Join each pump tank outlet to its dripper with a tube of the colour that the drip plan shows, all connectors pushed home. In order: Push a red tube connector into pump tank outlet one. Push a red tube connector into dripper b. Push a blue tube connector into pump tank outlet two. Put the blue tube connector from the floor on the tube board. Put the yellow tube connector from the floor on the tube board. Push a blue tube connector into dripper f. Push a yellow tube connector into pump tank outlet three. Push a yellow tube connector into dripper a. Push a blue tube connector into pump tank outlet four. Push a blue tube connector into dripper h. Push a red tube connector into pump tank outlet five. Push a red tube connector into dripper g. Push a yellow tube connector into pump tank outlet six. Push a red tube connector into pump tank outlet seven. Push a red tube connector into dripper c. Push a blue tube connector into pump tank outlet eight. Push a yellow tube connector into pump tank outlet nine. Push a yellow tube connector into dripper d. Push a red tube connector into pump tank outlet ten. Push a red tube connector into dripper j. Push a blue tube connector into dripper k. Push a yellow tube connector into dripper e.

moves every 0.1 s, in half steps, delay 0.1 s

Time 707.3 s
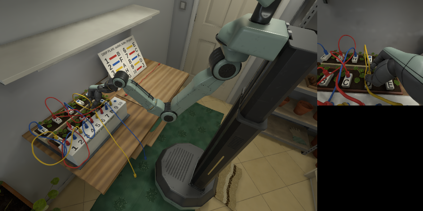C546 R416669406465586463427500568000t519542649i522568650m508554576r487552568e530673403

R500504500
Rt502519494i503481493
R500506500i503480492
R500508500502500498500t502520493
R500508500i504480492
R500508500
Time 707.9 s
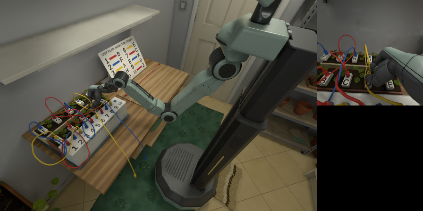C546 R417669406466586463427500568000t519542649i522568650m508554576r487552568e530673403

hold
R500508500
hold
hold
